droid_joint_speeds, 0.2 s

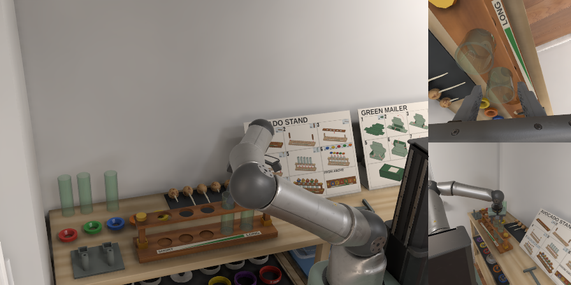R joints -9 59 -104 130 -103 -84 75, 271 -336 159, 32 -12 -94, 34 94 -1, 53. Torso joints 459. Base. Camera 765 865 985, -30 -84 -45, -95 33 3

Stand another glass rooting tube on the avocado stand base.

[-0.07, -0.10, -0.20, -0.18, -0.28, -0.08, -0.07, 0.52, 0.000, 0.000, 0.000, 0.00]
